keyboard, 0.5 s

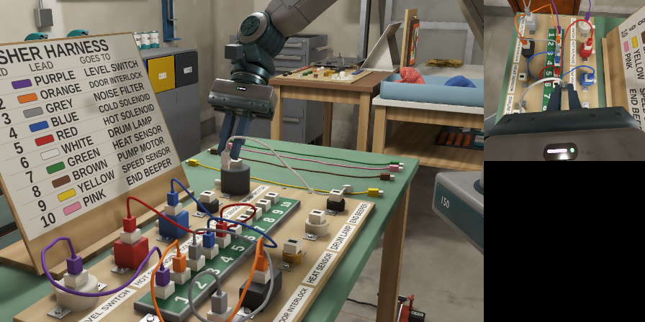R -22 253 857, -26 82 -51, -93 -8 35, 13. Base. Camera 417, 0 30 95, 100 0 0

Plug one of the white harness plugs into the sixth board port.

> d6 f56 s35 k6 e5 l2 x13
